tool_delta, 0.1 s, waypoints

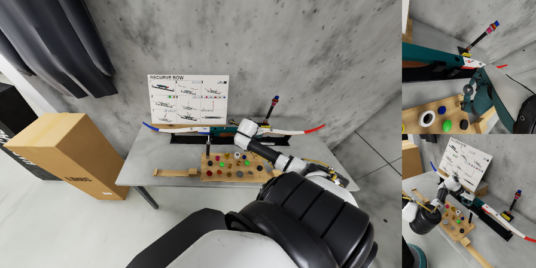R 301 615 523, 16 99 -2, 66 -9 75, 14, tips 17 26 107, 17 66 108, 7 45 62, -10 42 56, -22 42 51. Base. Head -34 47. Camera 756, 0 73 68, 100 0 0

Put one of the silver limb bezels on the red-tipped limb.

R500607500503509495486t500505498i501493497m500499501r500499501l501499501 B500500500 E501500
